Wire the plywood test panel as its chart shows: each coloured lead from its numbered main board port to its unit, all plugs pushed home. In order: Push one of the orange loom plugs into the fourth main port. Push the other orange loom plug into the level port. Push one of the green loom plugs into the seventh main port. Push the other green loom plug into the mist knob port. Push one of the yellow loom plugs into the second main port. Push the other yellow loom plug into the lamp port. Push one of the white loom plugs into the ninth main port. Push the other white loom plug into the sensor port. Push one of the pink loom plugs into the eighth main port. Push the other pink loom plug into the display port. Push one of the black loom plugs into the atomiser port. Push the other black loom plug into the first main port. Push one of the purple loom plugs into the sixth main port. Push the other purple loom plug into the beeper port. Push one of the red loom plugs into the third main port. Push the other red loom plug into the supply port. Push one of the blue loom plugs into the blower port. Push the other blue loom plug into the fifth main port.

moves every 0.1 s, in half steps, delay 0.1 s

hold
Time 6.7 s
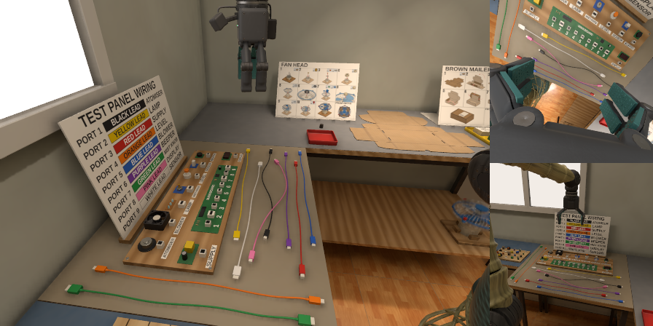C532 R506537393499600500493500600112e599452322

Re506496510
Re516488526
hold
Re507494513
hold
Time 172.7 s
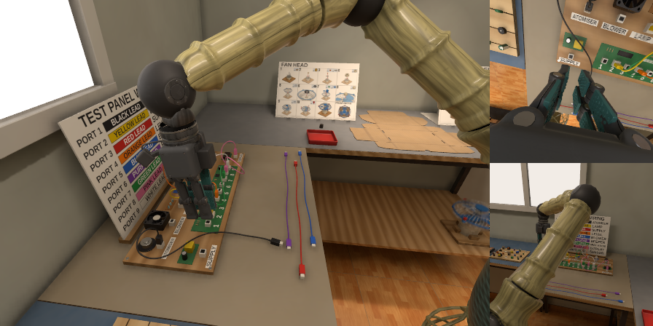C532 R483584344519598494518502598018e567495412

R579528517486504436500e471560525
R576536522486504436500e470566527
R575540526488504437500e472570528
R570542526489504440500e473570526
R563546522489504444500e474572524
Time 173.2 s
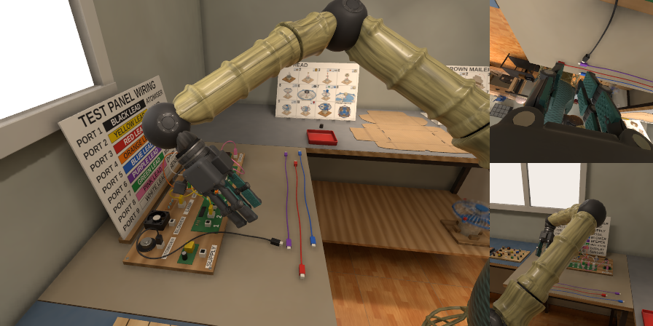C532 R505591349568571482523502597036e561510420

R552548516489502451500
R540550510492502460500
R528548503494502472500
R517540498496500486500
R510524498500500496500
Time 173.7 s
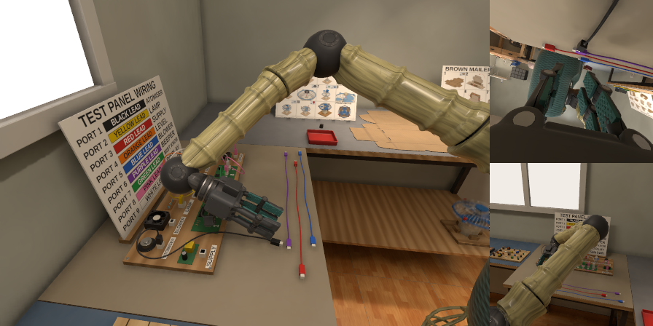C532 R517604353589538476526500597036e555526424

R503510499
R500502500500500500500
hold
hold
R501516498500500500487
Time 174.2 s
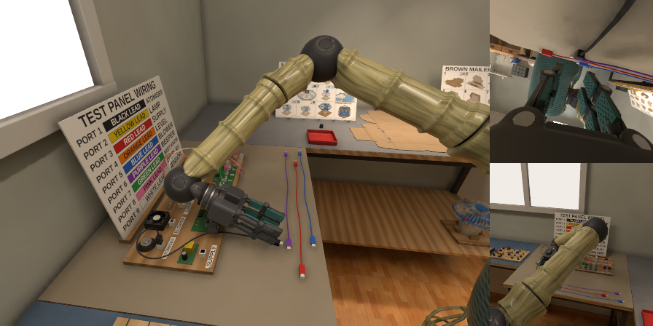C532 R518608353590536476526500597036e554528424

R503532499e494522503
R503534499
R500524500
R501514498
R501508498
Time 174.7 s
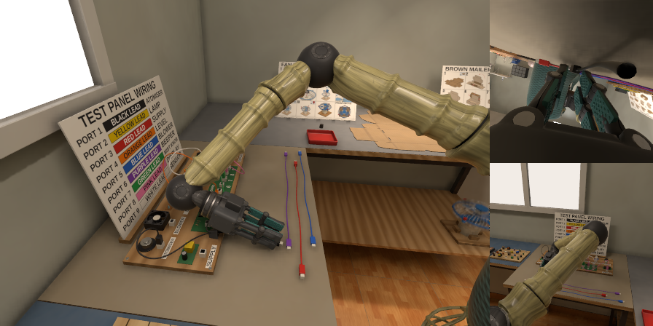C532 R519614353590535476526500597023e552532424

hold
R500508500502500501490
R500508500502500501490
R500508500502500501490
hold
hold
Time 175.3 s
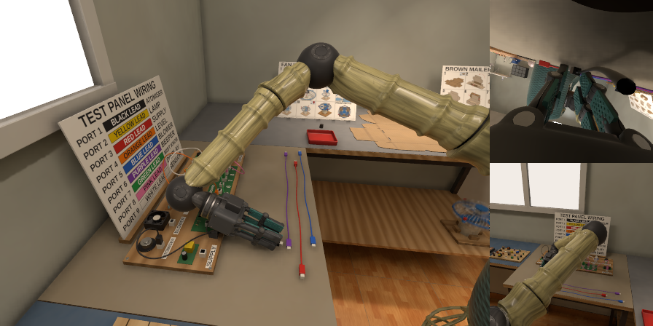C532 R519614352590535476526500597023e552533424

hold
R502506501502500501493
R502506501502500501493
R501506503502500501494
R501506503502500501494
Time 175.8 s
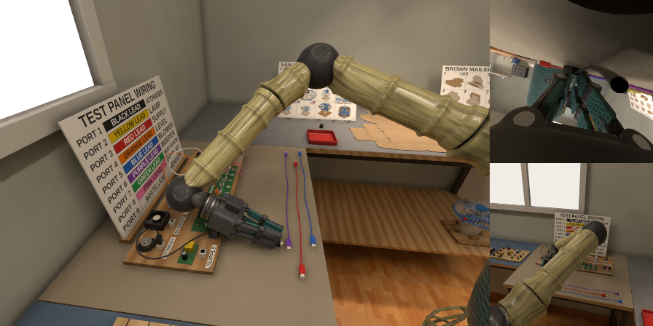C532 R518614352590535475526501597011e552533424

R501506503502500501494
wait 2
R504484502504500514500
R506460501507498526500
R507438499509498539500e552420521
R501432498511498549500e565410523
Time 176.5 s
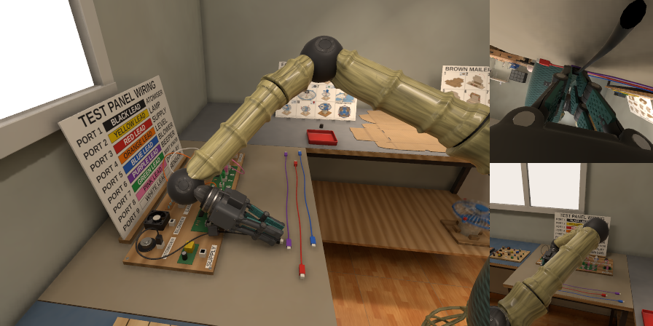C532 R519611353587544477526501597011e555526425

R486436506511496556500e569408519
R471444512513496561500e569414514
R459462514512496563500e564428511
R450480517512496563500e558440510
R447494519512496563500e555450511
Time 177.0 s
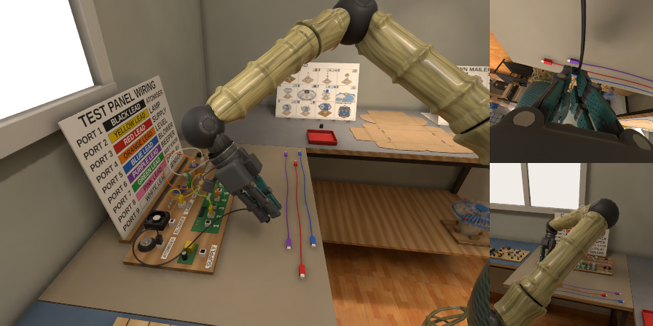C532 R514595354553584486521503598011e573504430

R449500520514496564500e553454510
R449504519514496564500e551456506
R449506519512498563500e547458500
R452512518512498558500e539462495
R456518515510496553500e527466487
